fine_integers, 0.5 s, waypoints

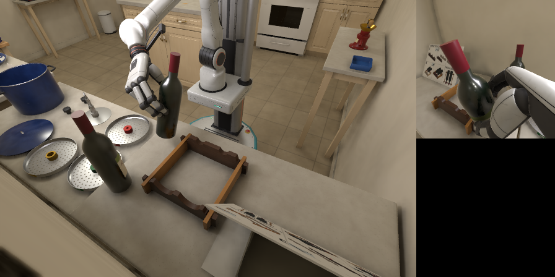R 595 137 172, -2 63 -77, 96 23 17, 64, tips 19 23 177, 33 110 178, 8 108 178, -14 61 79, -31 59 73. Base. Camera 1010 570 595, -58 -38 -72, -52 85 -3
59527,13736,17181,-15623,-21030,-7352,6435,1857,2326,17655,3341,10972,17818,849,10810,17822,-1450,6056,7937,-3148,5907,7263,0,0,0

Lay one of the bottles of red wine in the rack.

63457,17554,17894,-13780,-25436,-6693,4938,2488,5854,16932,3258,9253,17581,877,9016,17374,-1481,6098,7892,-3048,5904,7327,-2,-3,0
